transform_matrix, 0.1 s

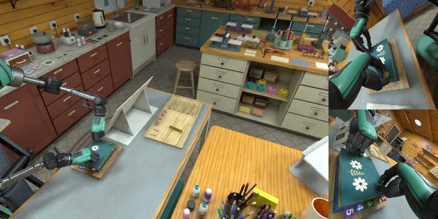R 518 75 82, 32 28 -91, 66 62 42, 3, tips 15 38 124, 23 56 126, 6 56 126, -10 40 66, -21 39 60. L 471 237 79, 1 1 -100, -6 100 1, 12, tips 18 -33 124, 24 -62 126, 6 -56 124, -10 -42 56, -22 -41 51. Base. Camera 988 -568 977, -12 78 -61, 99 17 1
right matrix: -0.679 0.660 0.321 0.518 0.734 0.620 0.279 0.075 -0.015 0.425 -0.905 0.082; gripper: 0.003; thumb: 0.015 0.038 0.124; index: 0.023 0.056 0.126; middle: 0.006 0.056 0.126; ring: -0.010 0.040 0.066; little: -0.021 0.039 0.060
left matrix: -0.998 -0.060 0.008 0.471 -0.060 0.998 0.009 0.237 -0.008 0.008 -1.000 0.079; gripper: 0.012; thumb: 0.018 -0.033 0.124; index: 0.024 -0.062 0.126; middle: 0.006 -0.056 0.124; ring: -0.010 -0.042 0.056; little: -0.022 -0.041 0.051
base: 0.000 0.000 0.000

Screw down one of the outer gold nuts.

right matrix: -0.679 0.663 0.316 0.517 0.734 0.623 0.271 0.074 -0.017 0.415 -0.910 0.073; gripper: 0.016; thumb: 0.014 0.025 0.127; index: 0.023 0.055 0.125; middle: 0.006 0.055 0.126; ring: -0.010 0.041 0.066
left matrix: -1.000 -0.020 -0.003 0.470 -0.020 1.000 0.010 0.236 0.003 0.010 -1.000 0.076; gripper: 0.000; thumb: 0.016 -0.047 0.119; index: 0.022 -0.053 0.123; middle: 0.006 -0.055 0.123; ring: -0.011 -0.043 0.056; little: -0.021 -0.041 0.051
